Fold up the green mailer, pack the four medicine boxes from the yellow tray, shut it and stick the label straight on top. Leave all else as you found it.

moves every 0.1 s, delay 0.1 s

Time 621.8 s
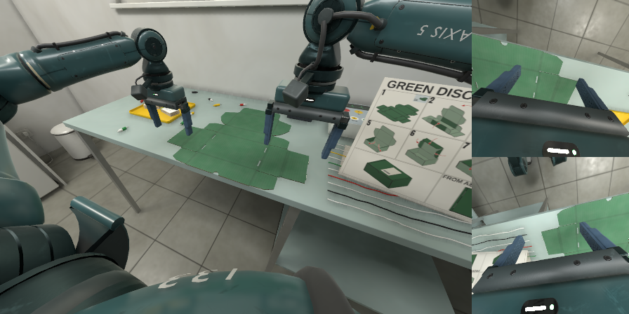C541 R528554315500600500408500539110e587508268 L448566355499600499408499539110e393522305 E524541

hold
R500497500 L500497500
R500490500e500491500 L500490500e500491500
R500482500e500482500 L500482500e500482500
R500477500e500478500 L500477500e500478500
R500478500e500478500 L500478500e500478500
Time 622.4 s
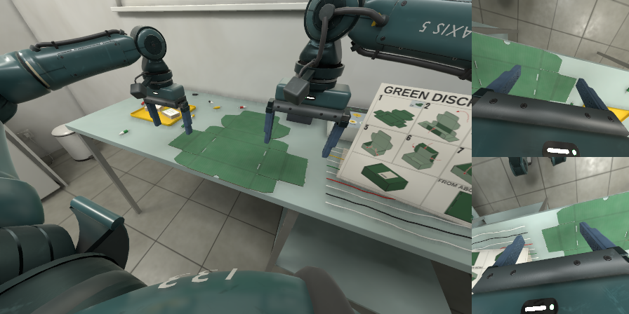C541 R528553315500600500408500539110e587509268 L448565355499600500408499539110e394523305 E524541

R500481500e500479500 L500481500e500479500
R500489500e501486500 L500488500e500485500
hold
R500500500 L500501500
hold
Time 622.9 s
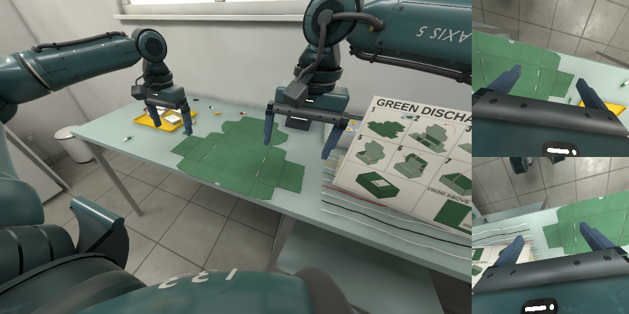C541 R528554315500600500408500539110e587508268 L448566355499600499408499539110e393521305 E524541

hold
hold
B500501500
B501504500
B502508500
B503513500
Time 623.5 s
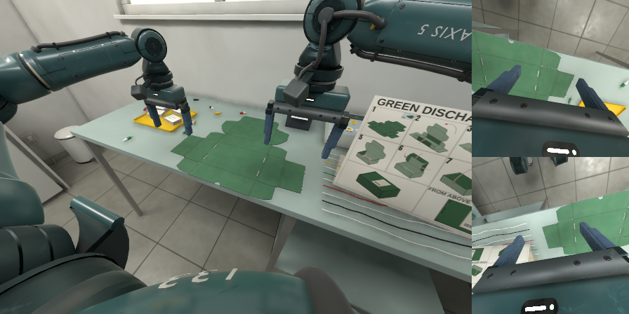C541 R528553315500600500408500539110e587508269 L448566355499600500408499539110e393522305 E524541

B503518500
B504523500
B505526499
B506529499
B506531500
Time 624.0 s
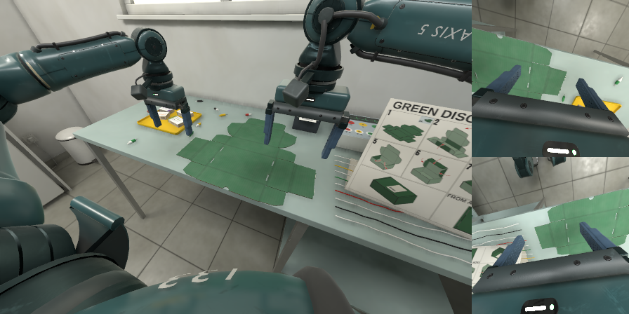C541 R528553315500600500408500539110e587508268 L448566355499600500408499539110e393522305 E524541

B506534500
B507535500
B507536499
B507536499
B507536500
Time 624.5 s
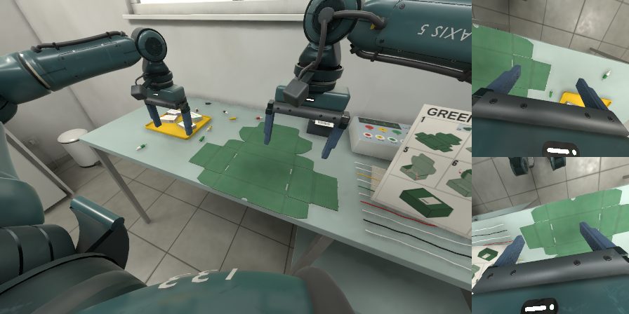C541 R528553315500600500408500539110e587508268 L448566355499600499408499539110e393521305 E524541

B507535500
B507534499
B506532499
B506529500
B505525500
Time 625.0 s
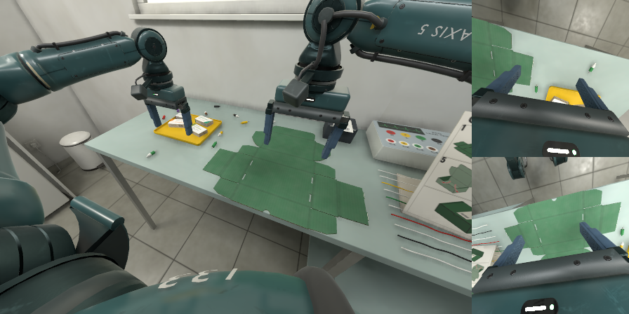C541 R528553315500600499408500539110e587508268 L448566355499600499408499539110e393521305 E524541

B504522500
B503518500
B503513500
B502508500
B501504500
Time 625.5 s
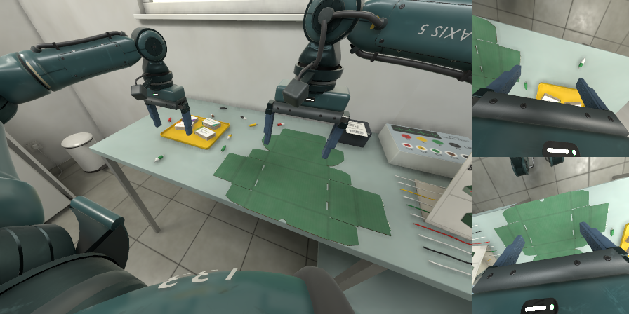C541 R528553315500600499408500539110e587508268 L448566355499600499408500539110e394521305 E524541

hold
hold
hold
hold
hold
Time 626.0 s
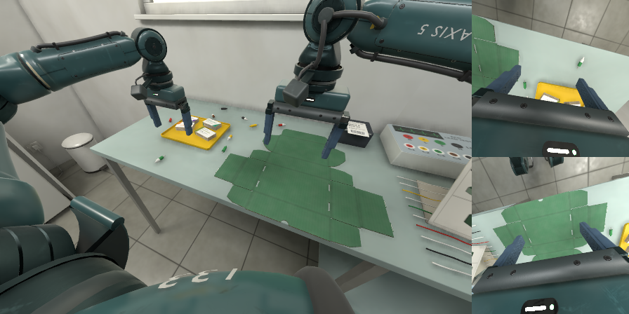C541 R528553315500600500408500539110e587508268 L448566355499600499408499539110e393521305 E524541

E496501
E477505
E448511
E424516
E417517
E432514
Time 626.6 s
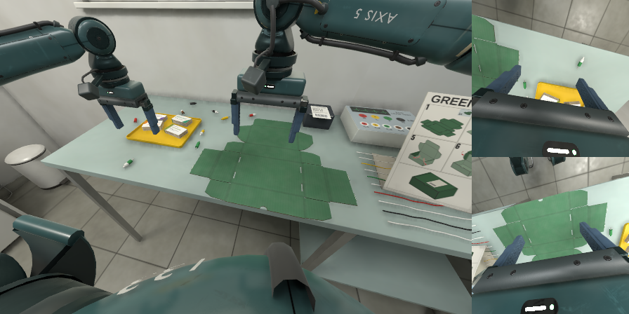C544 R507552320500600500402500518110e575507288 L420565341499600499402499518110e378520280 E511544

hold
hold
hold
hold
hold
hold
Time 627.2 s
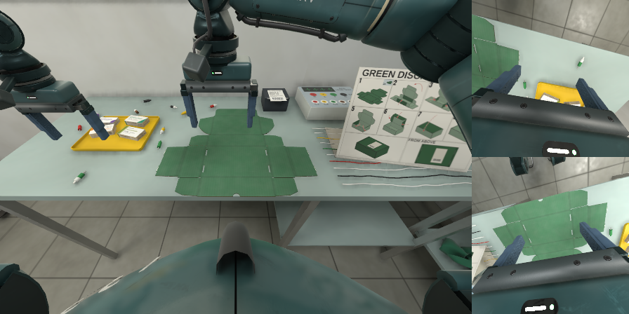C546 R489551321500600500400500499110e561506302 L399564325499600499400499499110e370519257 E500546

hold
R519508506500500500460 L507506506500500500460
R539516512500500499460 L513512512500500500460
R548520515500500500460 L517514514500500501460
R546519514500500500460 L516514514500500501460
R545518513500500499460 L515513513500500500460
